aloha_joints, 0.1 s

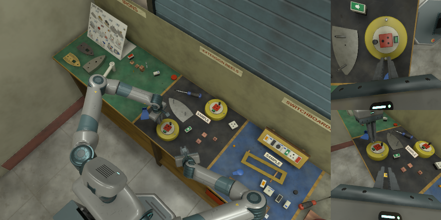R joints 88 31 -116 131 -156 47 74, 517 27 133, 40 58 -71, 82 -57 -1, 12. L joints 86 49 -108 106 -99 70 -20, 570 291 55, 0 -1 -100, -98 -20 0, 12. Torso joints 771. Camera 105 -362 1657, 30 38 -88, 71 -70 -6
[1.495, 0.860, -1.881, 1.843, -1.727, 1.225, -0.354, 0.10, 1.537, 0.544, -2.031, 2.282, -2.722, 0.825, 1.284, 0.10, 0.771]

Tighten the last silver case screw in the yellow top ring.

[1.482, 0.860, -1.863, 1.850, -1.729, 1.241, 0.271, 0.10, 1.538, 0.544, -2.031, 2.283, -2.721, 0.826, 1.285, 0.10, 0.771]
